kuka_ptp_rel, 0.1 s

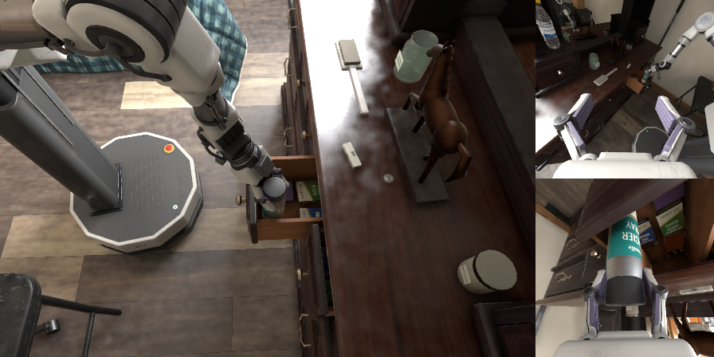R joints 119 30 116 31 39 -22, 532 -460 216, 43 -36 -83, 64 77 0, 54. L joints 165 38 100 37 -57 87, 553 281 660, 34 -86 -38, -89 -43 17, 96. Torso joints 730. Camera 442 -759 915, 10 44 -89, 98 -22 1

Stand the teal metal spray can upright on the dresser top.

R: PTP_REL {A1 4.18, A2 1.03, A3 1.42, A4 4.16, A5 -0.15, A6 -5.15}
R: GRIP(44.5)
L: PTP_REL {A1 -0.07, A2 -0.03, A3 -0.07, A4 0.03, A5 -0.04, A6 -0.02}
